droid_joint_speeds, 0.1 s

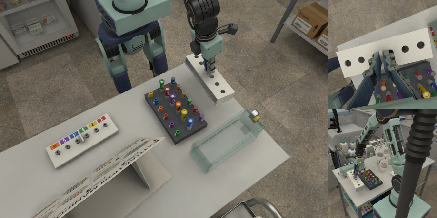R joints 2 23 5 117 21 39 -96, 461 90 156, 3 26 -97, 99 -12 0, 7. Torso joints 440. Base. Camera 839 -354 792, -43 28 -86, 54 84 0

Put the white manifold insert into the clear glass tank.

[-0.23, 0.04, -0.39, -0.50, -0.03, 0.17, 1.30, 1.00, 0.000, 0.000, 0.000, 0.00]
